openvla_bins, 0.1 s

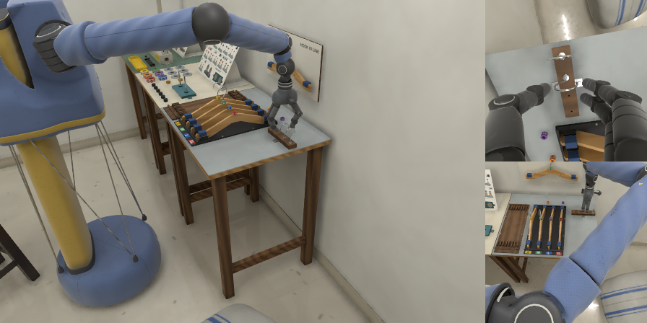R 183 -160 1629, 4 84 54, -97 15 -17, 55, tips 0 -40 177, 15 38 178, -15 38 178. Base. Camera 1651, -4 -84 -54

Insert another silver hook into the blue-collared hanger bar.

128 128 128 128 127 128 83 128 127 128 128 129 128 128 128 128 128 128 128
